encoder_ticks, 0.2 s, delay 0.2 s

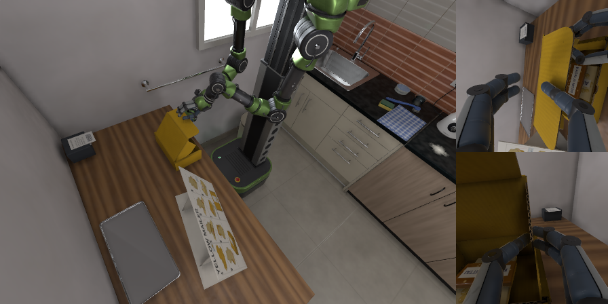R joints -10 -15 86 121 -32 -36, 558 -116 957, 100 -5 0, -5 -100 0, 0, tips 0 -8 145, 12 7 146, -12 8 144. L joints -33 -1 123 -2 -99 22, 523 -19 1081, 85 -24 -47, -48 0 -88, 33, tips 0 23 145, 12 -27 147, -12 -27 146. Torso joints 732. Base. Camera 843 658 1834, -41 -41 -81, -80 59 11
1933,1883,3028,3429,1678,1641,0,0,-8,145,12,7,146,-12,8,144,1672,2037,3447,2026,920,2293,33,0,23,145,12,-27,147,-12,-27,146,732,0,0,2048

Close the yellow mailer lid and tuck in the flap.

1932,1882,3030,3426,1680,1643,0,0,-2,142,12,-2,142,-12,4,142,1761,2178,3268,2179,750,2295,36,0,29,146,12,-25,147,-12,-25,147,732,0,0,2048
